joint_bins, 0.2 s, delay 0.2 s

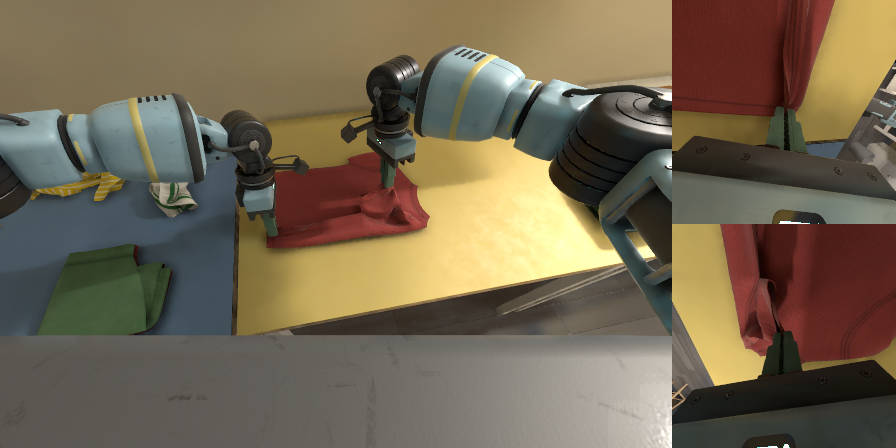R joints 115 13 -99 61 -84 91 -67, 584 -118 75, -19 -10 -98, 89 40 -21, 2. L joints 115 30 -106 91 -77 78 -24, 475 140 40, -29 -5 -96, -95 -14 29, 3. Torso joints 388. Base. Head 0 58. Camera 190 0 517, 53 0 -85, 0 -100 0

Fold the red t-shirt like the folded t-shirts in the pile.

124 120 127 112 127 127 114 12 126 127 128 125 128 128 126 13 128 128 128 128 128 128
